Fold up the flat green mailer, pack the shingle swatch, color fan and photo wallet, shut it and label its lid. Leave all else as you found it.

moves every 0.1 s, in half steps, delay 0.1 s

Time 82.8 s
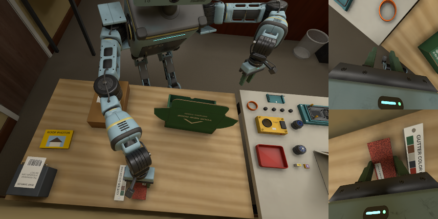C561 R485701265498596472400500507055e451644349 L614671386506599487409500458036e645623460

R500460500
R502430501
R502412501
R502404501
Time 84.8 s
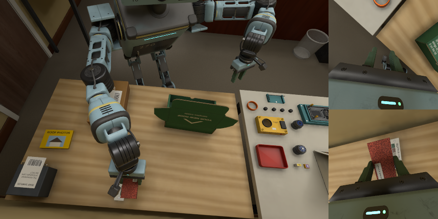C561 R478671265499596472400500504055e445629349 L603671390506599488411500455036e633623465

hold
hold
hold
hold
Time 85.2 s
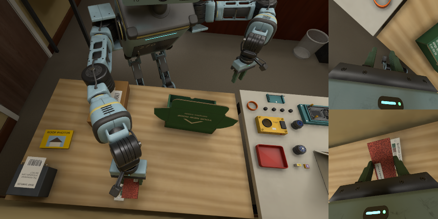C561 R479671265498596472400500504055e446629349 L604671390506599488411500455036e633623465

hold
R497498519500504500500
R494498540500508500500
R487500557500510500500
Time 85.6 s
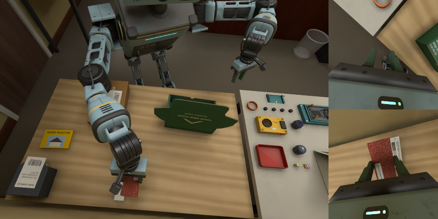C561 R479671266498596472400499505055e442629348 L604671390506599488411500455036e633623465

R488500568500512500500
R487500577502516501500
R486500588502518501500
R484500605501520498500
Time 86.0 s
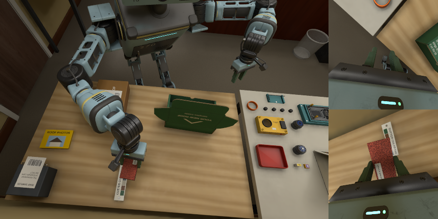C561 R477671280495596472401499515055e424630349 L604671390506599488411500455036e633623465

R481500617501522498500
R478500623502524501500
R479500625502524501500
R481500626502526501500
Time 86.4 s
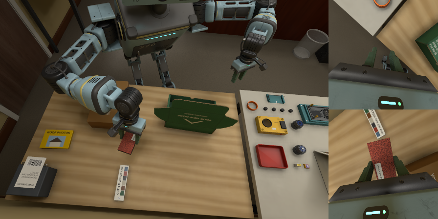C561 R473671308491596473405500532055e409631352 L604671390506599488411500455036e633623465

R484500626502528501500e471484511
R493500626503532499500e484454512 Le500502500
R509500626503538499500e511440506
R528498625502548501500e540442494
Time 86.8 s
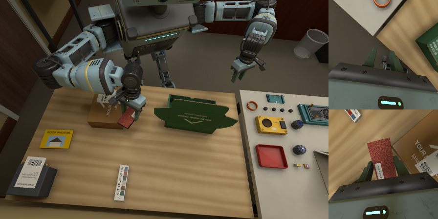C561 R471671332486596475413500549055e402627355 L604671390506599488411500455036e633624465

R548500613502556501500e576438489
R568502592502560501500e601446487
R590500565503562499500e619466487
R610500537501562498500e628484490
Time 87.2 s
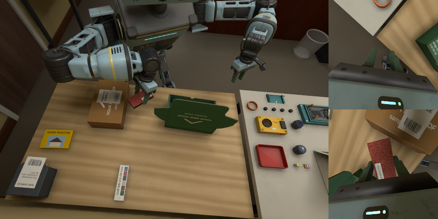C561 R481671355478596482438500579055e417615353 L604671390506599488411500455036e633623465

R620502511500558500500e631494499
R621502491500552500500e621500507
R622502480501548498500
R623502476499548497500
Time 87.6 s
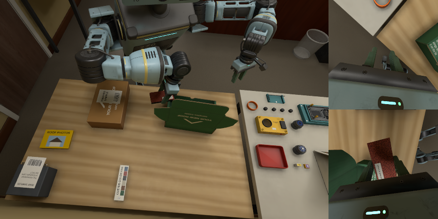C561 R509671358472596495482500598055e444613352 L604671390506599488411500455036e633623465

R619508474498542499500
R612516475498530499500
R599520477501520498500
R578522479
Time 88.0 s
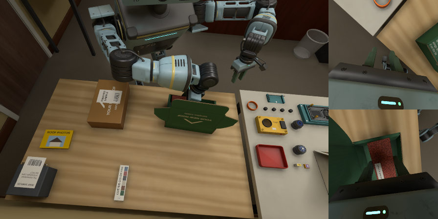C561 R531673353472596503509500600055e470617358 L604671390506599488411500455036e633623465

R553520483498502499500
R525510491
hold
hold
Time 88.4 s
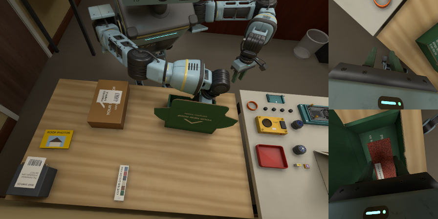C561 R544677350472596504513500599055e483622364 L604671390506599488411500455036e633623465

hold
hold
R501520494
R501544489
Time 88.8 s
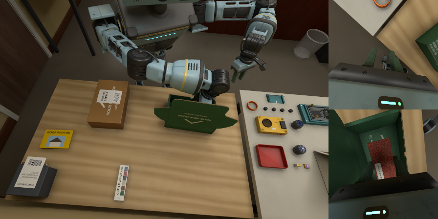C561 R544677350473596504513500599055e483622364 L604671390506599488411500455036e633623465

R499564493
R499572497
R500570500
R502562501
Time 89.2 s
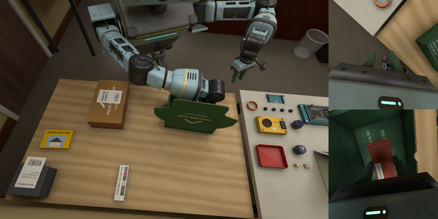C561 R543689348472596504513500599055e483629363 L604671390506599488411500455036e633623465

R500546500
R500530500500498500513
R500512500
hold
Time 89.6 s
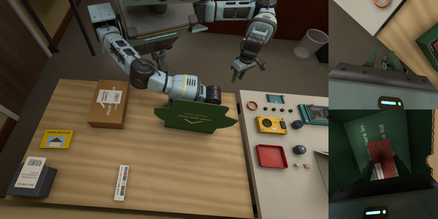C561 R543700348472596503512500599066e484635363 L604671390506599488411500455036e633623465

hold
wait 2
R500478500
R500450500
R500414500
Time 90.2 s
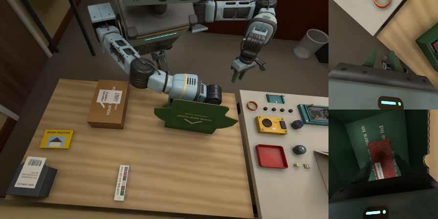C561 R544697348472596503512500599068e484634363 L604671390506599488411500455036e633623465

R495392502
R475390504500492500500e470430493
R450406512500484500500
R428442515500478500500
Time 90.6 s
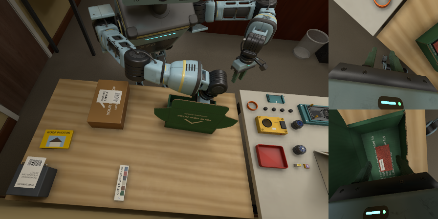C561 R540675349472596502508500600068e481622363 L604671390506599488411500455036e633623465

R413480518500474500500
R402498521502470501500
R391502525502464501500
R381502526500462500500
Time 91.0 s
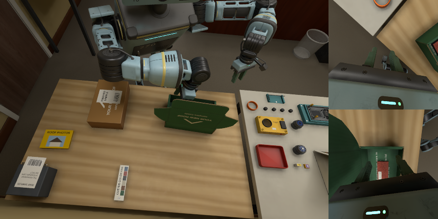C561 R521670354473596496487500599068e461614355 L604671390506599488411500455036e633623465

R376504526500460500500e380490482
R377504517501458503500e380494491
R377504499501452503500e373504499
R385504473502446501500e371516507
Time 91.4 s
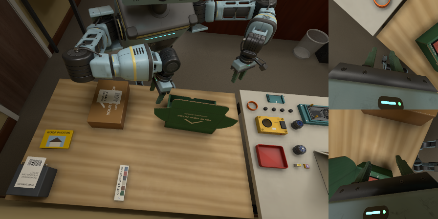C561 R498670358475596489461501592068e435612352 L604671390506599488411500455036e633623465

R402502442502440501500e378520515
R422502414499440502497
R441502395499444502500
R460502385499450502500
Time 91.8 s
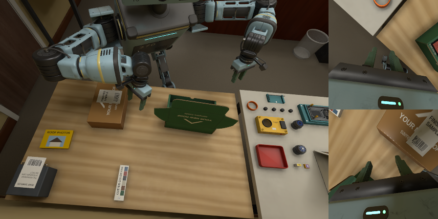C561 R474670344483596479422500563065e408616355 L604671390506599488411500455036e633623465

R476502377500456500500
R485504373500464500500e490512501
R492504373499468502500
R497502373497470501500
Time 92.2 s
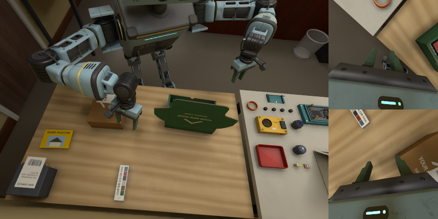C561 R468671318490596475407500537065e400621357 L604671390506599488411500455036e633623465

R500504375498470499500
R500504375498472499500
R499504376498472499500
R500504391498474499500
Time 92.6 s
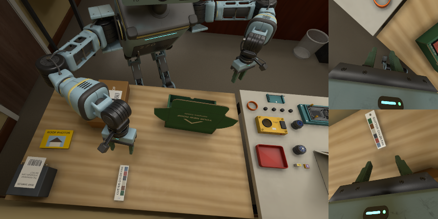C561 R467672291495596474401500516065e407624354 L604671390506599488411500455036e633623465

R500502416498480499500
R502500446498488499500
R504500477
hold
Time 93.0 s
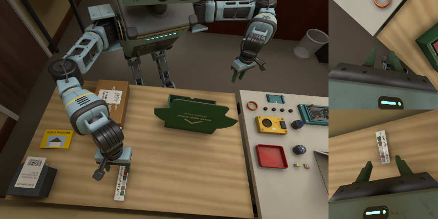C561 R465672275499596473400500503065e417626350 L604671390506599488411500455036e633623465

hold
hold
hold
R500522491
R500548484500502500500
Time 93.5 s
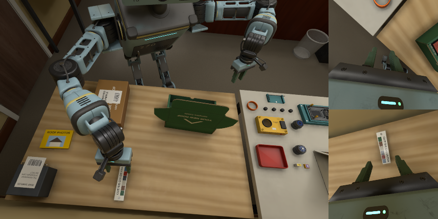C561 R466672275499596473400500503065e418626350 L604671390506599488411500455036e633623465

R499576477
R497592471500504500500e523534495
R497590473e525536496
R499578477
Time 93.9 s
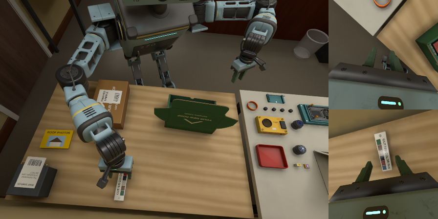C561 R465687270499596473400500505065e422632349 L604671390506599488411500455036e633623465

R500558484
R501536489
R501514494
hold
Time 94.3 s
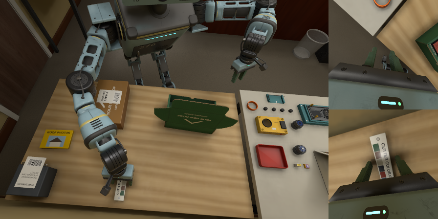C561 R465700266498596473400500505065e427639348 L604671390506599488411500455036e633623465

R500500500
R500500500500500500467
hold
hold
hold
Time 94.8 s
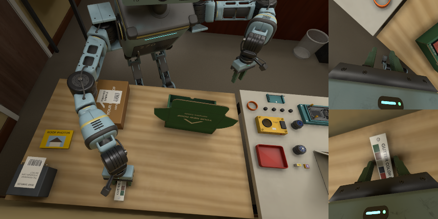C561 R465701266499596473400500505050e427639348 L604671390506599488411500455036e633623465

R500500500
hold
R500500500500500500493
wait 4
R500476500
R500448500
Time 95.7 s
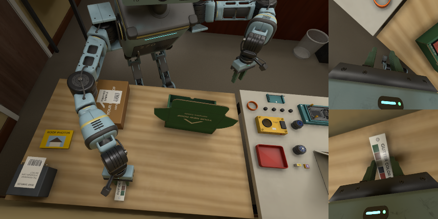C561 R465701266498596473400500505039e428639348 L604671390506599488411500455036e633623465

R499416502
R500394504
R501390523500504500500
R502404547500508500500
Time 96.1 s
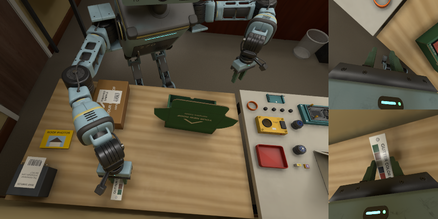C561 R465681267499596473400500506039e426632348 L604671390506599488411500455036e633623465

R501442569500514500500
R503478586500518500500
R503498599502520501500
R504500614502522501500
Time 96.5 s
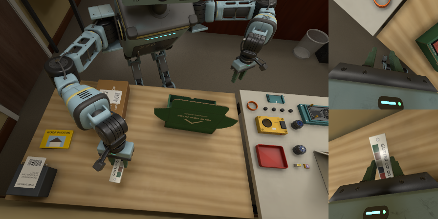C561 R466670283496596472401500517039e415624351 L604671390506599488411500455036e633623465

R504502623502524501500e448488520
R504502625502524501500e458486518
R504502625503524499500e469488515
R507502625503526499500
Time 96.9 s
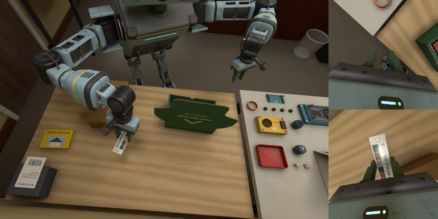C561 R468670309491596473406500533039e403622356 L604671390506599488411500455036e633623465

R510504624502528501500
R516504625502532501500
R527502622503540499500
R540502618503548499500e556476485
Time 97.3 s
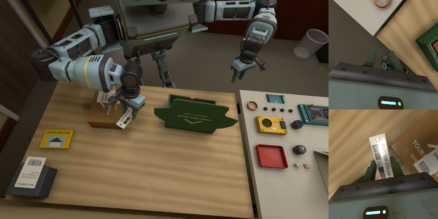C561 R471670336485596476416500554039e401620357 L604671390506599488411500455036e633623465

R556502606502556501500e584472480
R575502589502560501500e607476479
R592504564503560499500e622480485
R610504533501560498500e626488491
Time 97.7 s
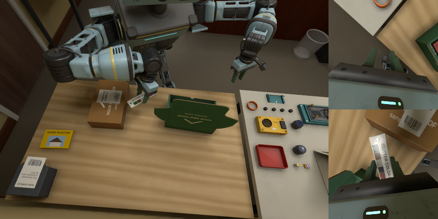C561 R485670356476596485445500583039e418614353 L604671390506599488411500455036e633623465

R619504508501556498500e625494500
R619504490501550498500
R621504479500548500500
R621504475500546500500
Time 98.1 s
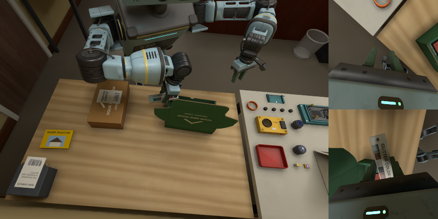C561 R510671357472596496483500599039e445613352 L604671390506599488411500455036e633623465

R618508476501540498500
R611516476499528497500
R597522478498518499500
R575524480498510499500
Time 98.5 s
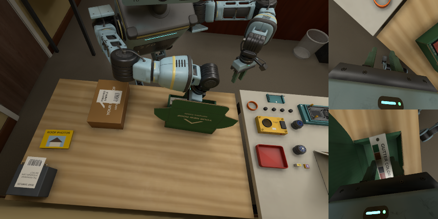C561 R535673352472596504510499600039e470617358 L604671390506599488411500455036e633623465

R552520485
R525510491
hold
hold
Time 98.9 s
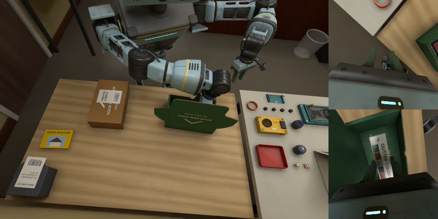C561 R544676349472596504513500599039e484622365 L604671390506599488411500455036e633623465

hold
hold
R497518496
R495540493
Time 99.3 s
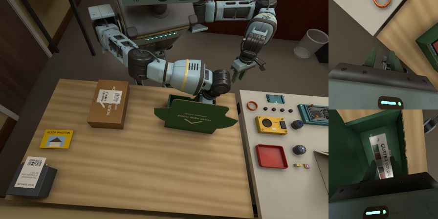C561 R544677349473596503512500599039e484622365 L604671390506599488411500455036e633623465

R497556494
R499564497
R501562498
R500552500
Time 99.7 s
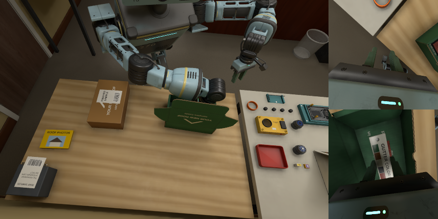C561 R543689348472596504512500599039e483628363 L604671390506599488411500455036e633623465

R500536500
R500524500500500500513
R500512500
hold
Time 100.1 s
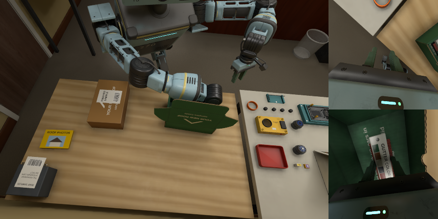C561 R543697348472596504512500599050e484633363 L604671390506599488411500455036e633623465

hold
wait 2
R498478499
R498450499
R500416500
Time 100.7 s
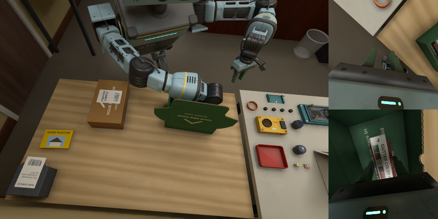C561 R543693348472596504512500599052e483632363 L604671390506599488411500455036e633623465

R494396503500498500500
R464402508e456436485
R429424513500498500500e422436467
R405458519500498500500e398454458
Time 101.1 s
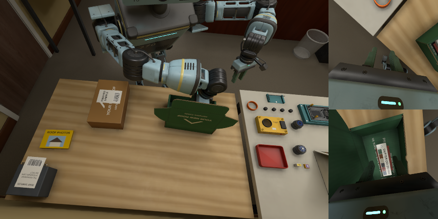C561 R540675349473596503511500599052e479621362 L604671390506599488411500455036e633623465

R394488524e389474457
R385502526502498501500e384490462
R378502527e384492471
R375504525501498503500e381494480
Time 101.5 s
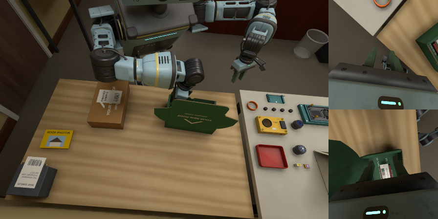C561 R515670355473596502510500600052e455613354 L604671390506599488411500455036e633623465

R377504521499496502540e380496489
R376504510502496501540e378502497
R375504495502498501540
R377504478502498501540
